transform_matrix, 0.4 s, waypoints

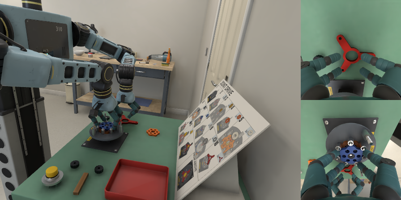R 366 -28 74, -2 28 -96, -100 -5 0, 50, tips 19 -32 131, 19 34 131, -19 24 130, -19 -24 130. L 375 134 29, 0 0 -100, 100 5 0, 39, tips 18 27 112, 19 -27 112, -19 -27 112, -19 28 112. Base. Camera 647 -584 403, -20 92 -34, 97 24 9
right matrix: 0.051 -0.999 -0.015 0.366 -0.960 -0.053 0.276 -0.028 -0.276 0.001 -0.961 0.074; gripper: 0.050; thumb: 0.019 -0.032 0.131; index: 0.019 0.034 0.131; middle: -0.019 0.024 0.130; ring: -0.019 -0.024 0.130
left matrix: -0.055 0.999 -0.004 0.375 0.999 0.055 0.003 0.134 0.003 -0.004 -1.000 0.029; gripper: 0.039; thumb: 0.018 0.027 0.112; index: 0.019 -0.027 0.112; middle: -0.019 -0.027 0.112; ring: -0.019 0.028 0.112
base: 0.000 0.000 0.000

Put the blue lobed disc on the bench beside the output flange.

right matrix: 0.056 -0.998 -0.017 0.366 -0.945 -0.058 0.322 -0.029 -0.322 -0.002 -0.947 0.079; gripper: 0.036; thumb: 0.019 -0.028 0.131; index: 0.019 0.026 0.131
left matrix: -0.057 0.998 -0.005 0.375 0.998 0.057 -0.006 0.133 -0.005 -0.005 -1.000 0.029; gripper: 0.038; thumb: 0.018 0.027 0.111; index: 0.019 -0.028 0.112; middle: -0.019 -0.028 0.112
